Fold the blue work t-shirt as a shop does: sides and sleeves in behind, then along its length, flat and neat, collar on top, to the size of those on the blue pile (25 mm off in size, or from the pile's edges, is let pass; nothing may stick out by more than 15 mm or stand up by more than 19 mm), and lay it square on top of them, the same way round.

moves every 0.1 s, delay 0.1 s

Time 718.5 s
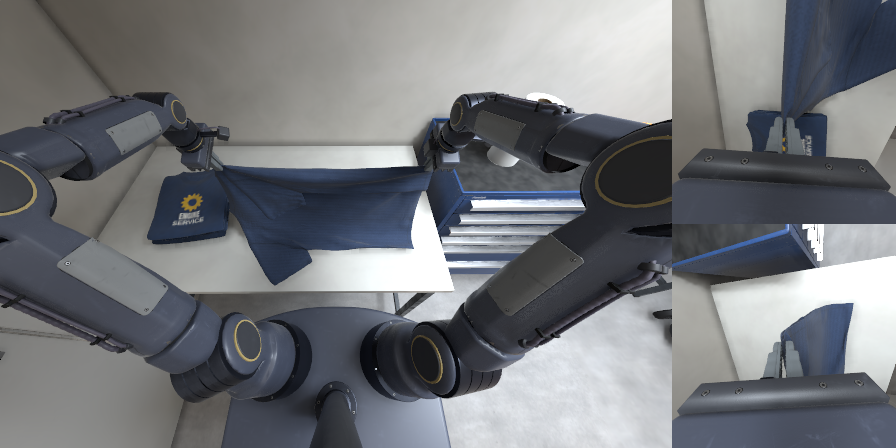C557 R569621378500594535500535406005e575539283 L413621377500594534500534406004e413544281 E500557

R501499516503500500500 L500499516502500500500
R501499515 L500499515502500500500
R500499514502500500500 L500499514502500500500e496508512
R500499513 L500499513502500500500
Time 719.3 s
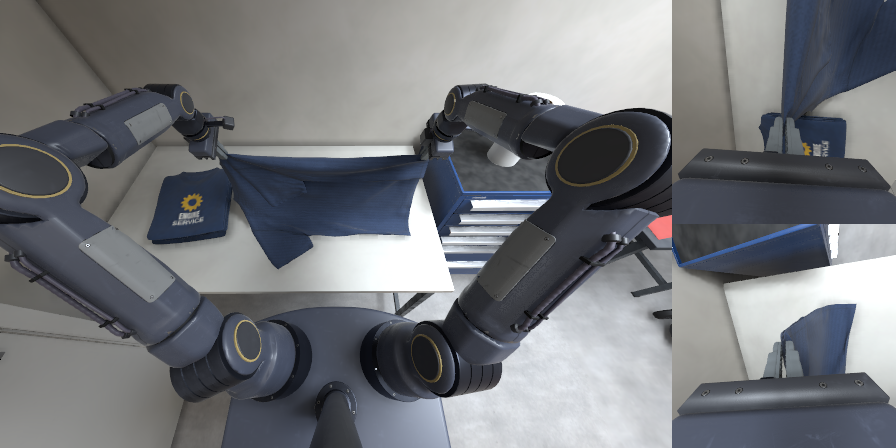C557 R569621390500592539500539408005e574543292 L413622390500592538500538408004e412549290 E500557

R500499501 L500499501
L500499499
hold
hold
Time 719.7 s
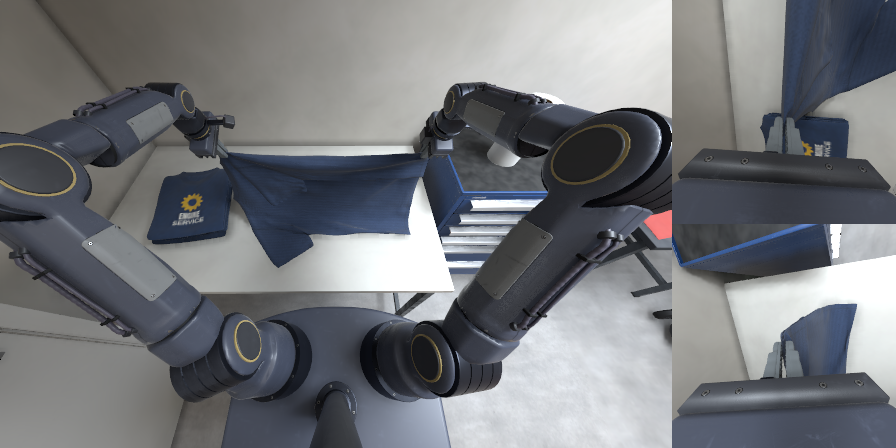C557 R569621391500592539500539408005e573543293 L413621391500592539500539408004e412549291 E500557

hold
hold
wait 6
R500499504 L500499504
R500499508501500500500 L500499508
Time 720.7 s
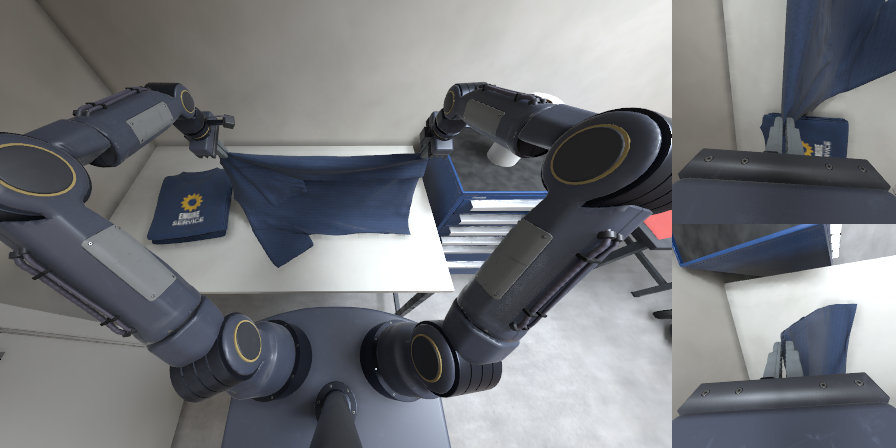C557 R569621391500592539500539408005e573543293 L413621391500592539500539408004e412549291 E500557

R500500510 L500499511502500500500
R500499509502500500500 L500499509
R501500504
R501501499 L500500497
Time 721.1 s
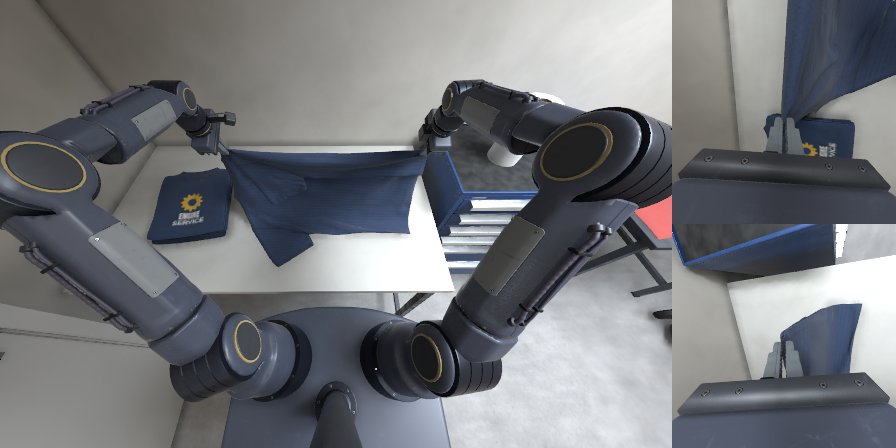C557 R568621395500592540500540408005e573545296 L413621395500592540500540408004e412551294 E500557

R501502492501500500500 L500500489501499500500
R500502486 L500500483
R500505481501499500500 L500502478502499500500
R500508480502499500500 L500506475502499500500
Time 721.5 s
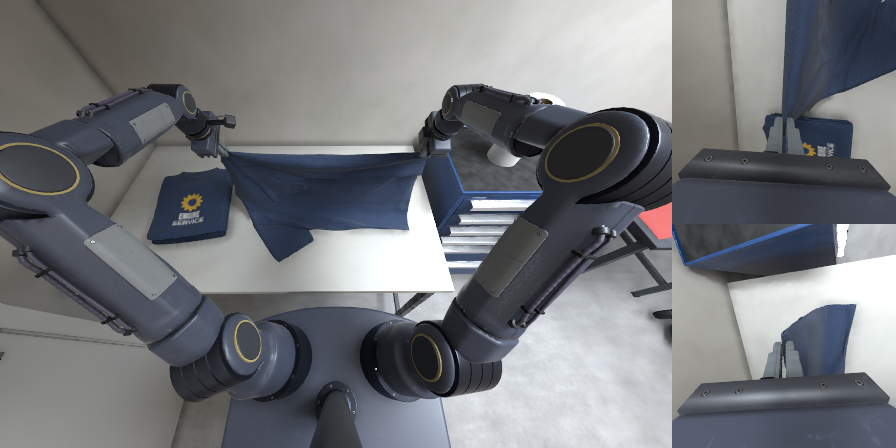C557 R569622393500591541500541409005e573544294 L413622391500591541501541409004e412549291 E500557

R501514479503499500500 L500511473502499500500
R500519476503499500500 L500517471502499500500
R500523473502499500500 L500522469503499500500
R500525472502499500500 L500526468503499500500
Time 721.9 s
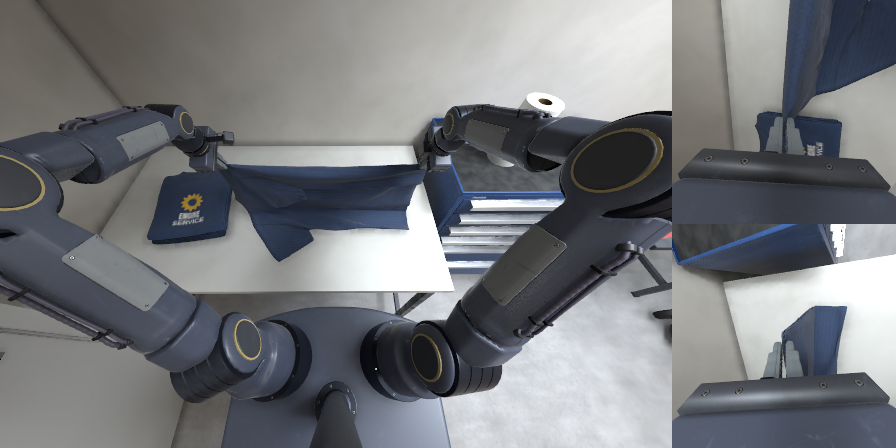C557 R569628384499590544502544410005e575541288 L413627381499590543502543410004e412545282 E500557

R501528471502500500500 L500528468
R501530469503500500500 L500531467502500501500
R500531469 L500532468503500501500
R500532470502500500500 L500533469503500500500
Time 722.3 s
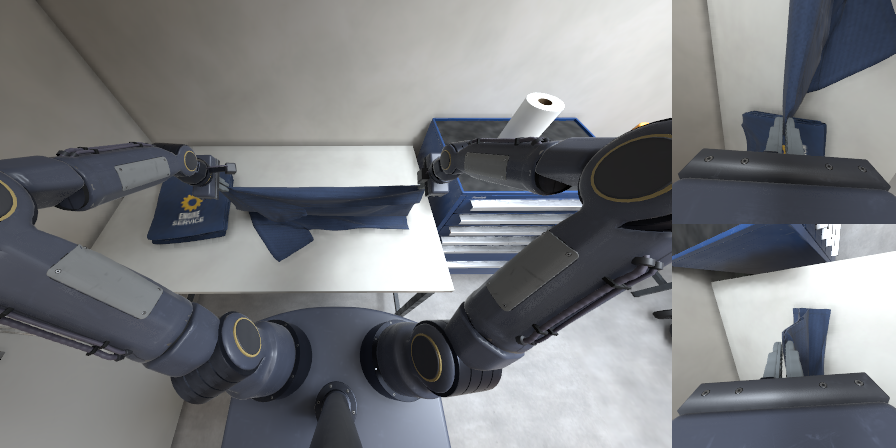C557 R569640373499588547502547412005e576539284 L413639368499588547502547412004e412542276 E500557

R500534471502500500500 L500534470502500500500
R499535471503499500500 L500536469502500500500
R500535471 L500537470503500500500
R500535471503500500500 L500537470
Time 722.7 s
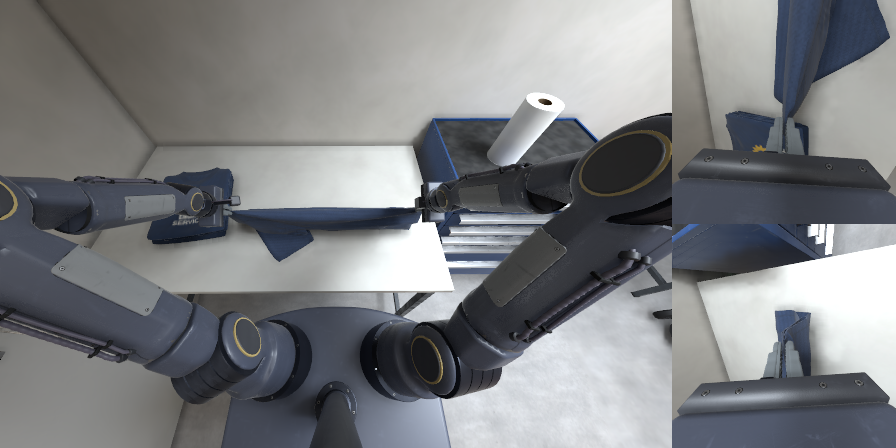C557 R569654361498587550503550413005e573540286 L413653356498587550502550413004e413542276 E500557

R500534470504500500500e480510529 L501535469503500500500
R500531470504500500500e485514530 L500531469504499500500
R501528468504500500500 L499528467504499501500
R500526466503500500500 L498527465503499501500
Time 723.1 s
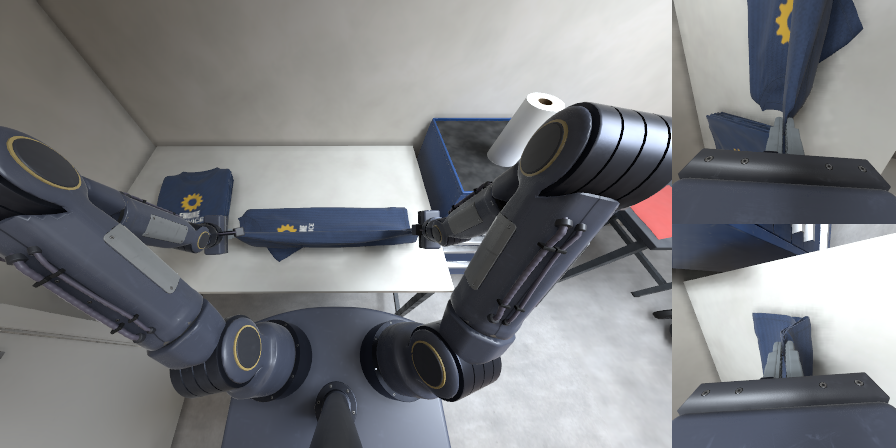C557 R568668349498584554503554416005e566543297 L413668343499584553503553416004e419544288 E500557

R500525467503500500500 L498526465503499501500
R500525470 L499525467503500500500
R501524474503500500500 L500524472503500500500
R500521479 L500521478
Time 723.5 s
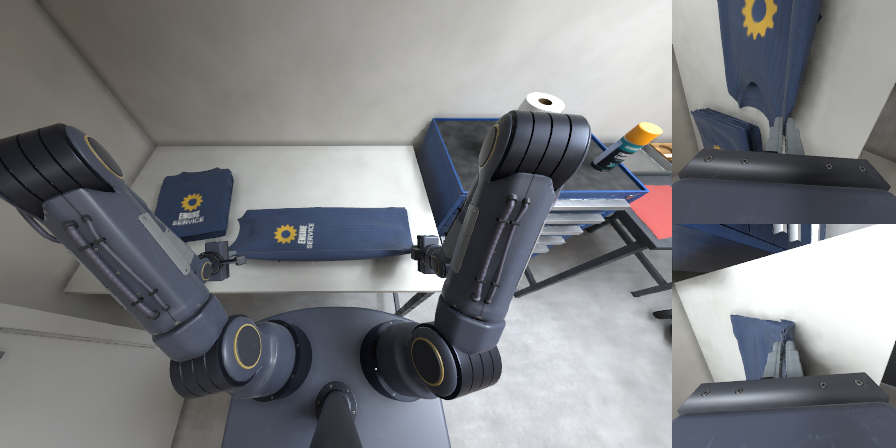C557 R569679335498582557503557418005e564554311 L413679329498582557503557418004e416553301 E500557

R500519483 L500519483
R500518486501499500500 L500518486501500500500
R500511492 L500511492
hold
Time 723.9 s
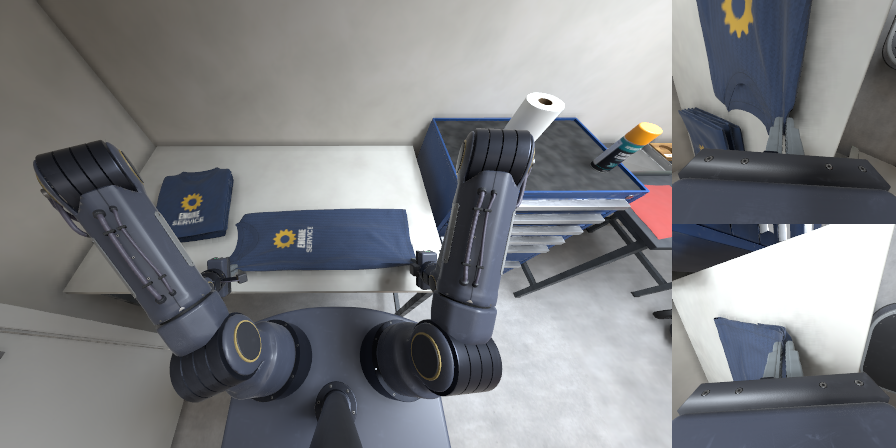C557 R569688328498581558503559419005e566568323 L413688322498581558503558419004e410565309 E500557

hold
hold
hold
hold
hold
